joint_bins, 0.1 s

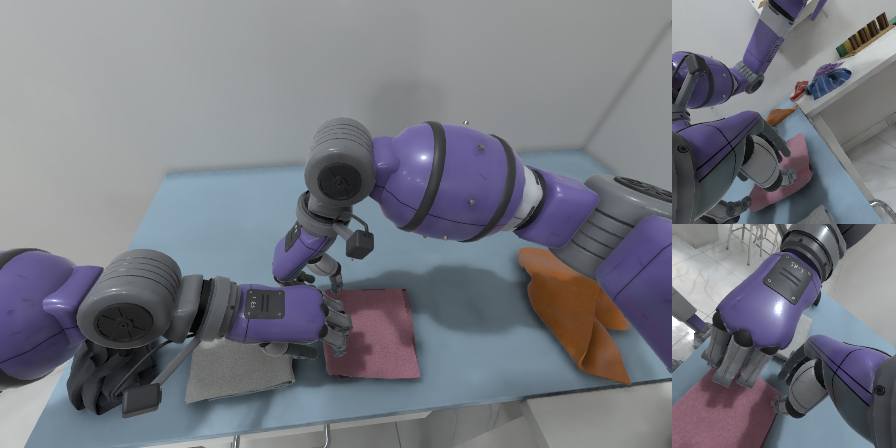R joints 99 28 -75 112 77 -86 -8, 409 -9 889, -1 -36 -93, 3 93 -36, 24, tips 15 27 124, 21 66 125, 4 67 125, -13 67 122. L joints 98 57 -93 134 85 -27 -21, 322 -4 889, 1 -36 -93, -2 93 -36, 19, tips 15 -31 124, 21 -65 126, 4 -65 125, -13 -62 121. Torso joints 390. Base. Head -6 46. Camera 180 -8 1270, 69 -7 -72, -10 -100 0

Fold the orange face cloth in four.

129 130 131 129 130 128 131 64 128 128 128 128 128 128 128 128 128 128 128 128 131 130 130 131 126 123 136 62 128 128 128 128 128 128 128 128 128 128 128 128 128 128 128 128 128 128
